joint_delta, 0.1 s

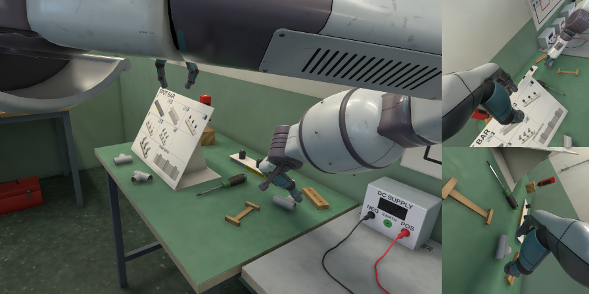R joints 98 65 -118 117 9 -34 32, 649 -285 65, 49 -32 -81, 54 84 -1, 54, tips 21 7 153, 21 109 154, 9 54 93. L joints 85 52 -61 115 78 -70 9, 650 125 334, 0 0 -100, -64 77 0, 54, tips 21 -20 153, 30 -95 155, 6 -95 155. Torso joints 524. Base. Camera -121 -499 496, 81 46 -37, 51 -86 4

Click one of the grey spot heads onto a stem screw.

R501515490487470584453501t500500500i500501500m500500500 L500500500500500500500501t500500500i500500500m500500500 B500500500
